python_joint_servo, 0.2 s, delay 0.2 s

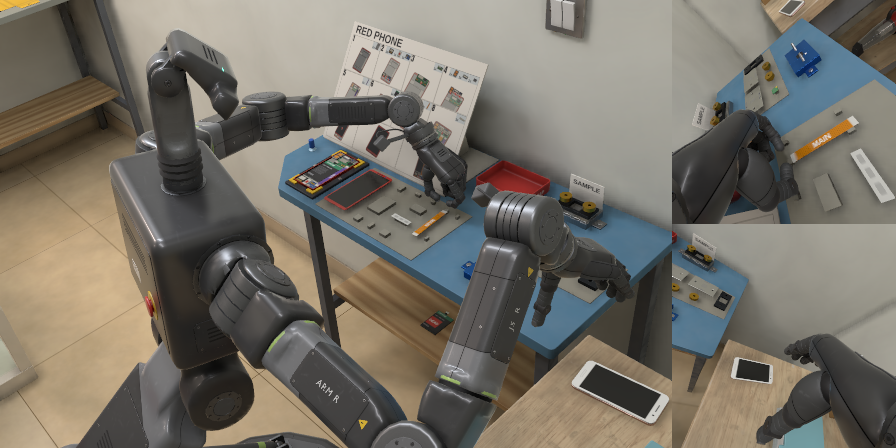R joints 52 77 -9 112 78 -94 24, 430 -426 247, 0 0 -100, 100 0 0, 96, tips 15 -12 123, 21 106 124, 4 106 125, -13 107 122, -28 104 102. L joints 78 36 -74 76 97 -61 -40, 576 123 24, 0 0 -100, -31 95 0, 8, tips 18 -31 106, 18 -64 108, 6 -43 74, -10 -40 66, -21 -39 60. Torso joints 224. Base. Camera -128 -988 993, 30 74 -60, 88 -45 -12
right.servo_j([0.901, 1.352, -0.160, 1.955, 1.368, -1.643, 0.411])
right.gripper.move(0.096)
right.move_thumb(0.015, -0.012, 0.123)
right.move_index(0.021, 0.106, 0.124)
right.move_middle(0.004, 0.106, 0.125)
right.move_ring(-0.013, 0.107, 0.122)
right.move_little(-0.028, 0.104, 0.102)
left.servo_j([1.367, 0.625, -1.290, 1.328, 1.698, -1.072, -0.690])
left.gripper.move(0.008)
left.move_thumb(0.018, -0.031, 0.106)
left.move_index(0.018, -0.064, 0.108)
left.move_middle(0.006, -0.043, 0.074)
left.move_ring(-0.010, -0.040, 0.066)
left.move_little(-0.021, -0.039, 0.060)
torso.move(0.224)
base.move(0.000, 0.000, 0.000)

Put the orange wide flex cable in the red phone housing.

right.servo_j([0.892, 1.354, -0.160, 1.956, 1.366, -1.637, 0.411])
left.servo_j([1.350, 0.589, -1.309, 1.250, 1.759, -1.087, -0.738])
left.move_thumb(0.017, -0.031, 0.106)
torso.move(0.225)
